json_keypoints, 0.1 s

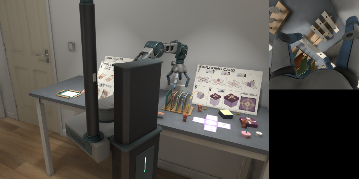R 59 -668 119, 0 0 -100, -93 -38 0, 107, tips 0 -62 157, 118 0 143, 0 64 157, -121 0 141. Base. Camera -678 553 557, 66 -68 -33, -71 -70 3
{"arm": {"points": [58.5, -667.5, 239.2, 117.5, -643.9, 119.1, -0.4, -692.2, 119.3], "thumb": [0.0, -61.9, 157.4], "index": [117.7, 0.0, 143.2], "middle": [0.0, 64.5, 157.5], "ring": [-120.7, 0.0, 141.2]}, "base": [0.0, 0.0, 0.000]}

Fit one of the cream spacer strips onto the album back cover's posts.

{"arm": {"points": [62.9, -662.0, 302.0, 114.2, -639.0, 181.9, 11.7, -686.2, 182.1], "thumb": [0.0, -59.9, 157.4], "index": [117.5, 0.0, 143.3], "middle": [0.0, 61.8, 157.5], "ring": [-120.6, 0.0, 141.4]}}
